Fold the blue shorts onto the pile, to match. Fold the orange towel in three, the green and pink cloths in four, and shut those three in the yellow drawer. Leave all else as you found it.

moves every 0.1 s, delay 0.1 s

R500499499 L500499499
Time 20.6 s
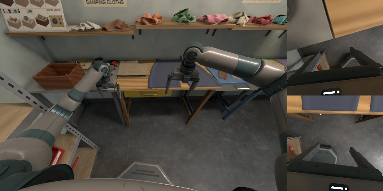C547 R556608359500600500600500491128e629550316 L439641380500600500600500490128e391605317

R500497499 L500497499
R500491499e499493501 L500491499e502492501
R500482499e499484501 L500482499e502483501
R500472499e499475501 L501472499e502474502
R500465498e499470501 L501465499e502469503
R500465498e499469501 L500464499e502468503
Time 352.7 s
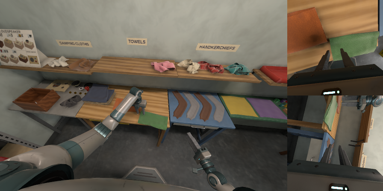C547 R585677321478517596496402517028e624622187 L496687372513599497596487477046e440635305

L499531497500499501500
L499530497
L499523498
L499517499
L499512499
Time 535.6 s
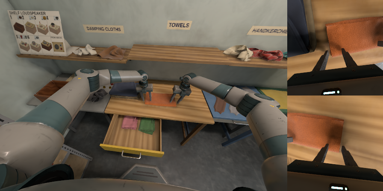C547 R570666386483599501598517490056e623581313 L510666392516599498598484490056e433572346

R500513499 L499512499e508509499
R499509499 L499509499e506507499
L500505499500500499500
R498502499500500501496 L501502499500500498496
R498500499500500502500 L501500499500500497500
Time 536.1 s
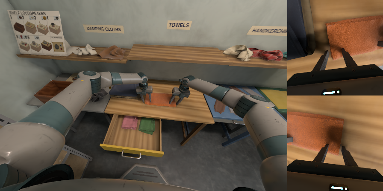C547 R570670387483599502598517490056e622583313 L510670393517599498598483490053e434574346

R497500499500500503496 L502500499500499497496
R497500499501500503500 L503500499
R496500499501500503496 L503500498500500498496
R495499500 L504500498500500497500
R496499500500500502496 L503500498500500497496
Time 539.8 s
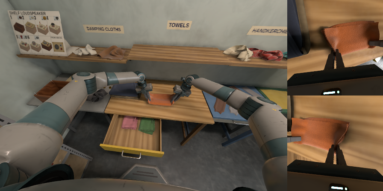C547 R565663386469595503595531491009e626582310 L515663391531595497595469490008e427575345

R498477491 L498477491e498483504
R497475489500500498500 L497476489500500503500e498482504
R497475487499500498500 L497474487e494480503
R497474485499500498500 L497474485500500503500e495484502
R496474483499500498500 L496474483e493482502
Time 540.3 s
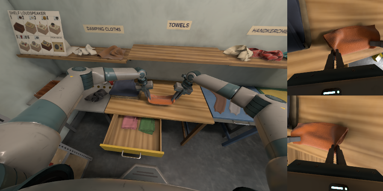C547 R564654383472596503595528491009e629578310 L515654388528596497595471490007e425568346

R495475482500500497500 L496476482500500503500e493483501
R494476480500500497500 L494476481500500503500e493485501
R492477480499500497500 L492477479500500503500e491486500
R488477478499500497500 L488477478500500503500e487484499
R485478476499500497500 L485478475500500503500
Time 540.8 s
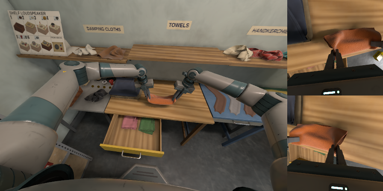C547 R562644375476597503597525491009e633572308 L512644380525597498596475490007e420559347

R482478473499500497500 L482478473500500504500
R481479473499500497500 L481479473
R486484479 L485485479500500503500
L491491488
R497496495
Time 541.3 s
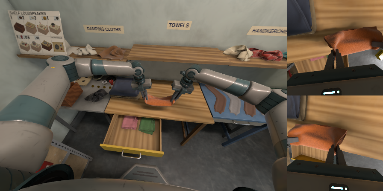C547 R556637367479598502597521491009e634569309 L507637372522598498597478490007e414554346

hold
hold
hold
hold
hold
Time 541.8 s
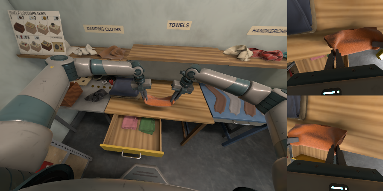C547 R556637367479598502597521491009e634569308 L506637371521598498597479490007e413554346

R499499498 L499499498
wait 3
R498499498 L497498498
R491499492500500499500 L489498492
R482499485 L480499485500500501500
R474499480500500498500 L473499480
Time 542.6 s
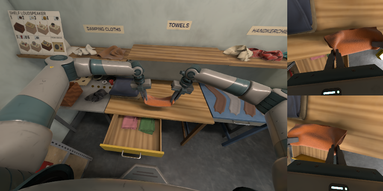C547 R554637365479598502597521491009e633569309 L505637370521598498597479490007e410553345

R470498477e487501511 L469499477500500502500
R468498477500500498500e486500512 L468499477
R469498477 L468499477500500502500
R469499477 L469499477500500502500
R469499477500500498500 L469499477
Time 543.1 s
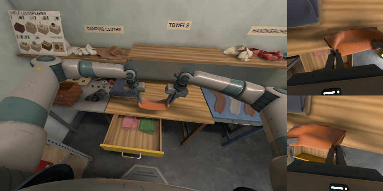C547 R544636358481598502598519491009e630570312 L495637363520598498598480490007e401553341

R469499476 L468499476500500502500e473494487
R469499477 L468499477
R468500476499500499500 L467500476500500502500
R466502475499500498500 L466502475
R464505474 L463505474500500502500
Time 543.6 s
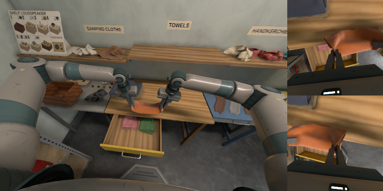C547 R532636349482598502598518491009e623571317 L482637354518598499598482490007e389551336

R462507473 L461507473500500502500
R461509473 L460510473500500503500
R462511474500500498500e467512515 L461512473
R465513475e466511514 L464514475
R469515477 L468515477500500502500
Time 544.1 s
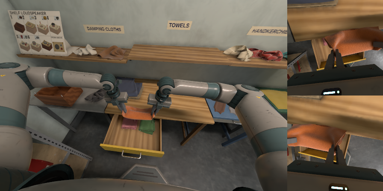C547 R517640339484599501598516491009e611576323 L468640344516599499598484490007e376552326

R475516479 L474515480
R481517482500500499500 L480516482500500502500
R487518485 L487518485500500502500
R492519488500500499500 L492519488
R495522490 L495522490500500502500e502508501
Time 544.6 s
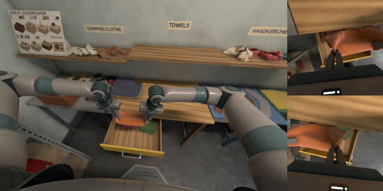C547 R507646332486599501598515491009e601581326 L458646337515599499598485490007e368556319

R497525491500500499500 L496524491e502510501
R498527492 L496527492
R498529493500500498500 L497529492
R499532493 L498532494
R499534494 L498534495500500502500
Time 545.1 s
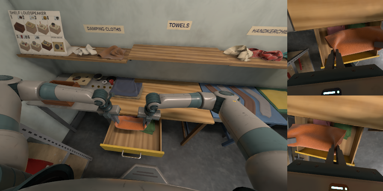C547 R505657328487599501599513491009e598589324 L455658333514599498598486490007e368562318

R500536495e495518493 L499536496
R500535497 L499535496
R501526497 L499525497
L499514498
R501505498
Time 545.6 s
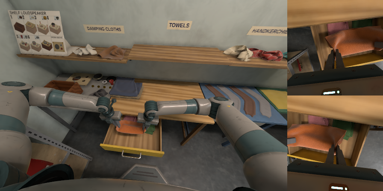C547 R504670327487599501599513491009e597595321 L455670332513599498599487490007e370568318

hold
hold
hold
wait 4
R501504496 L500504496
R500509493 L500509493
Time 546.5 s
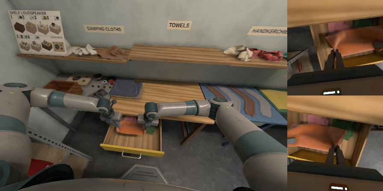C547 R504671327487599501599513491009e597596321 L455672332513599498599487490007e370569318

R500513489 L499513489
R500515488 L499515487e503508500
R500516486 L499515486
R500517485 L499516485501500501500
R500517484 L499517484
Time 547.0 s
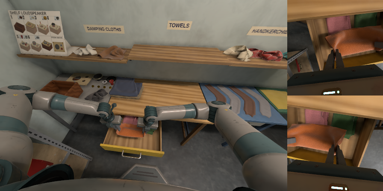C547 R504677323487599501599513491009e597599319 L455677328513599498599487490007e371572318

R499517483 L499517483
R499517481 L499517482
R499517480 L498517481
R500518480 L498517480
R500519480e496513493 L498518481
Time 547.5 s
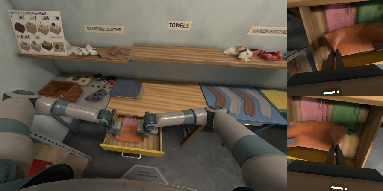C547 R503684316487599501599513491009e596605316 L454685321513599499599487490007e371578316

R499520481e495513493 L498520481
R499522482e495513492 L498522482
R499522484 L498523484
R500522486 L499522486
R501520489 L500520489
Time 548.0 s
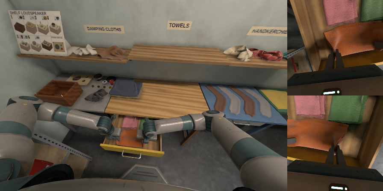C547 R502693310487599501599513491009e594611312 L453693314513599499599487490007e371584313

R501518492 L500517492
R501515494 L500514495
R501513496 L500512496e505506502
R501508498 L500508498
hold
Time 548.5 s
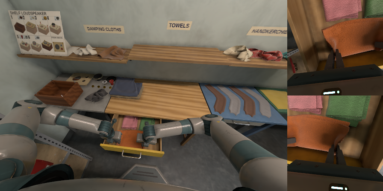C547 R502700307487599501599513491009e594615309 L453700312513599499599487490007e373589312

L500501499
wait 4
L501500500
hold
hold
hold
R502501498500501499510 L499498500500500501508
R504500498500501498511 L498497500500500501513
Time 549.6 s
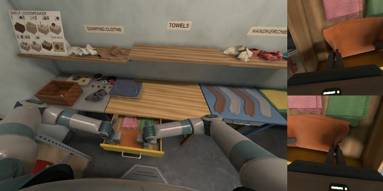C547 R502700307487599501599513491009e594615309 L453701312513599499599487490007e373589312

R505498498 L497496500500500502500
R505495498500500498509 L496495499500500502509
R506494498500500498500 L495495499500500502500
R507494498500500497509 L494495499500500503509
R508494499500500497500 L493494500501500503500
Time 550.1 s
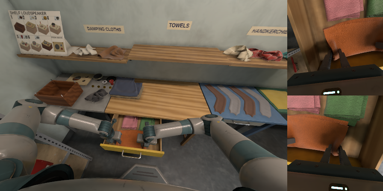C547 R504699307489599501599511490029e594615309 L452700312511599499599489490029e372588312

R508493499500500497500 L494493500501500503500
R506492499499500497500 L495491500501500503500
R505489499e499492507 L496489500
R504486499500500498500e499491508 L497486499500500502500
R503484499 L498484500500500502500
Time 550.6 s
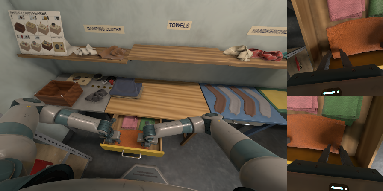C547 R506697307493600501599507490038e594613310 L449697312507600500599493490038e372586312

R502481499500500499500 L499481500
R502478500 L500477500
R501473500 L500473499
R501470500 L501470500e495483503
R500466500 L501466500e495481503
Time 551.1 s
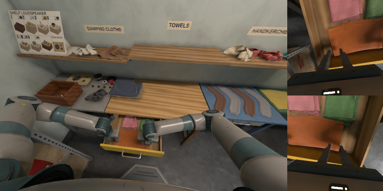C547 R507688307495600501599505490038e594609314 L448688313505600500599495490038e369581313

R501463501 L501463501e494478504
R501460502 L501459501e493477502
R501459501 L501459502e493477502
R501469500 L501469501e495482502
R501482500 L501482499
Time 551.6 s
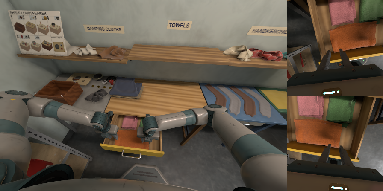C547 R507675307495600501599505490038e595603318 L449675313505600500599495490038e367574313

hold
L501497499
hold
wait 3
R502500499
hold
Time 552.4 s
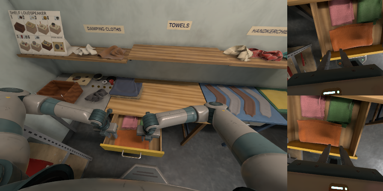C547 R507670308495600501599505490038e594601319 L449670313505600499599495490038e367572314

hold
hold
hold
L500489507500500501500
L500479516500500502500
L500471524500500503500
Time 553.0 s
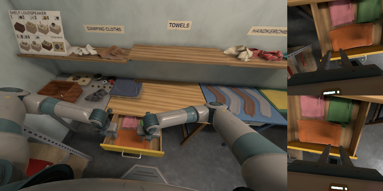C547 R507670308495600501599505490038e595601319 L449669314505600499599495490038e367571314

L500469527500500503500
L501471528500500503500
L500473529501500503500
L500475530
L499477531e505480508
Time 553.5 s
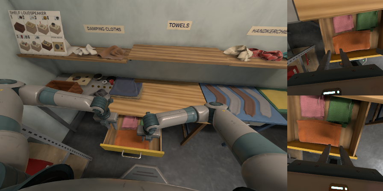C547 R507670308495600500599505490038e595601319 L448657327501600500599499490038e368562318

L499479532500500501500
L499480534
L499482535
L499483535
L498485536
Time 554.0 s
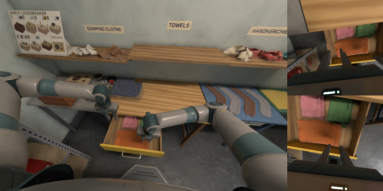C547 R507670308495600501599505490038e595601319 L447651339500600500599500490038e369557320

L498487535
L499491526
hold
hold
hold
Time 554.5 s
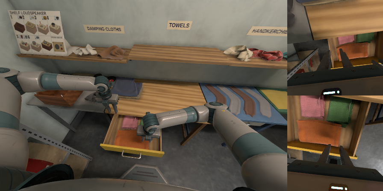C547 R507670307495600500599505490038e595601319 L447647350500600500599500490038e371554321

hold
hold
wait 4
R500497491501500499492
R500495482503500498485
R499494474504500497500e484505502
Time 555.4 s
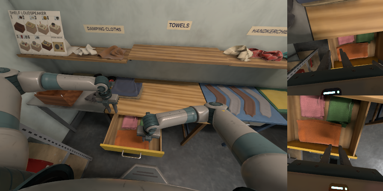C547 R507670307495600501599505490023e594601319 L447647350500600500599500490038e371554321

R498495471504500497492 L501498499
R498496470504500496500
R499498469504500496485
R499503467504500497500
R499509465505500498500 L501499499
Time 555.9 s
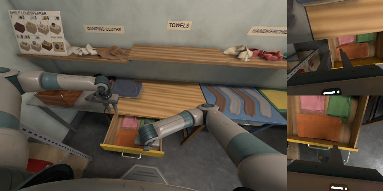C547 R507669296500600507599501490000e587605319 L447647350500600500599500490038e371554322

R499516466506500499500
R499521470506500499500e484522487
R500524480505500500500
R501527489
R501528497502500500500
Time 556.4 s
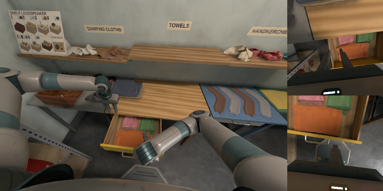C547 R506676285501599514599500490000e580614314 L447647350500600500599500490038e371554322

R501530500502500500500
R501532501e503508493
R501534503502500500500
R501536505
R501536506502500500500
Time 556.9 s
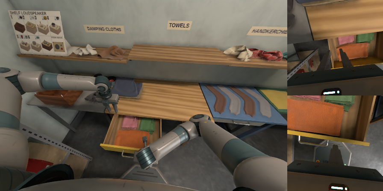C547 R506690285502599516599500490000e581619310 L447647350500600500599500490038e371554322

R502527505
hold
hold
hold
hold
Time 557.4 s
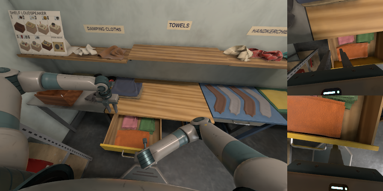C547 R506697287502598517599500490000e582621308 L447647350500600500599500490038e371554322

R501499503
R501499507501500500500
R502499511
R502500514502500500500e502492507
R502500516503500500500
R502500521506500500500
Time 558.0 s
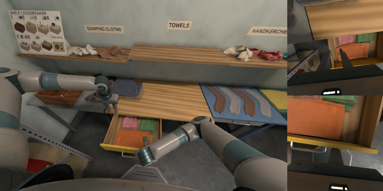C547 R507697290502598518599500490000e583620308 L447647350500600500599500490038e371554322

R503500525507500499500
R503500528508500499500
R503500529508500499500e501491507
R503500531508500500500e501490508
R503500532508500500500
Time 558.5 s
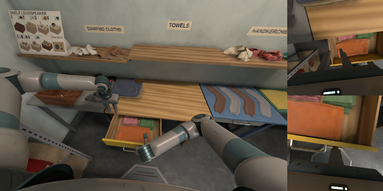C547 R508697299503596526599500490000e583617311 L447647350500600500599500490038e371554322

R503500532508500500500
R504500533509500499500
R504500532511500499500
R504500533512500499500e498495505
R504500533512500499500e497495505
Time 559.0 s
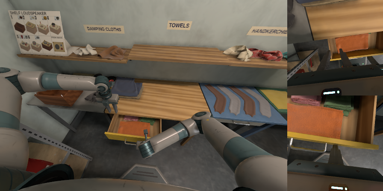C547 R509698311504593537599500490000e584615313 L447647350500600500599500490038e371554322

R503500534512500499500e496494505
R503500535513500499500e497495504
R503500535513499499500
R504500534513499499500
R504500534512500499500
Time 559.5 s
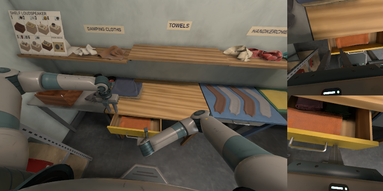C547 R510698325505585553600500490000e583613314 L447647350500600500599500490038e371554322

R504500534512500499500e496498503
R504500534512500499500e495497504
R504500533512500499500
R503500532511500499500
R503499532511500499500
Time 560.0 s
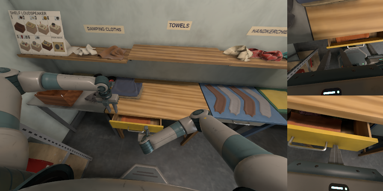C547 R512699338507575565599500490000e581613315 L447647350500600500599500490038e371554322

R503499531510500499500e495498503
R503499531510500499500e495497503
R503499530509500499500e495497503
R503499530509500499500e495498502
R503499530509500499500e495499502
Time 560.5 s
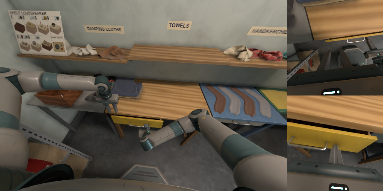C547 R513699350508566574599500490000e579612315 L447647350500600500599500490038e371554322

R503499530510500499500e495500501
R503499530510500499500e494500501
R503499527509499500500e494501501
R502499520506499500500
hold
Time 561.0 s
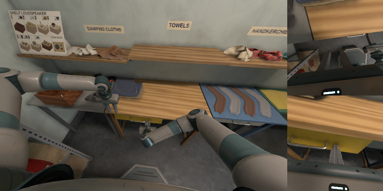C547 R514699360508557582600500490000e577613316 L447647350500600500599500490038e371554322

R501499505502500500500
hold
R500499501
hold
R500499502
R500499504
